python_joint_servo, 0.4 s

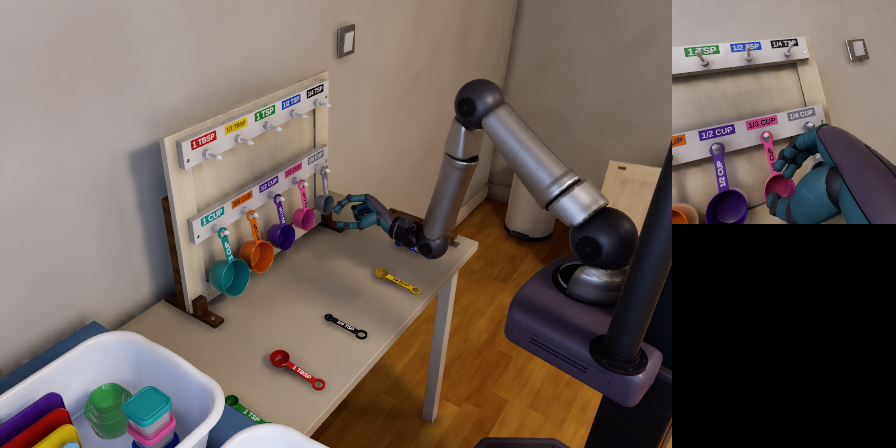R joints 3 61 6 111 -13 -86 45, 639 103 162, 72 62 -32, 66 -46 59, 23, tips 15 28 124, 23 66 125, 6 66 125, -10 40 66, -21 39 60. Torso joints 649. Base. Camera -231 987 904, 60 -60 -52, -70 -71 1
arm.servo_j([0.046, 1.058, 0.104, 1.934, -0.220, -1.502, 0.785])
arm.gripper.move(0.023)
arm.move_thumb(0.015, 0.028, 0.124)
arm.move_index(0.023, 0.066, 0.125)
arm.move_middle(0.006, 0.066, 0.125)
arm.move_ring(-0.010, 0.040, 0.066)
arm.move_little(-0.021, 0.039, 0.060)
torso.move(0.649)
base.move(0.000, 0.000, 0.000)

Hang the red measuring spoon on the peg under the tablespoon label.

arm.servo_j([-0.063, 0.999, -0.007, 1.986, -0.456, -1.476, 0.654])
arm.move_index(0.023, 0.065, 0.125)
arm.move_ring(-0.010, 0.040, 0.065)
arm.move_little(-0.022, 0.039, 0.059)
